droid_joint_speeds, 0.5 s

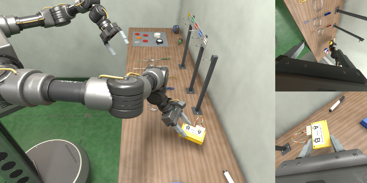R joints 100 55 -119 87 -76 -39 10, 572 -624 885, 29 -66 -69, -91 -41 0, 59. L joints 84 5 -58 75 -72 -2 -4, 593 -120 1047, 10 -73 -67, 31 -62 72, 110. Torso joints 674. Camera 94 -852 1534, 48 56 -67, 77 -64 2

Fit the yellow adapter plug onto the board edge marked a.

[-0.18, -0.07, -0.08, -0.14, 0.24, -0.02, -0.01, 0.55, 0.00, 0.00, 0.00, 0.00, 0.00, 0.00, 0.00, 0.00, 0.002]
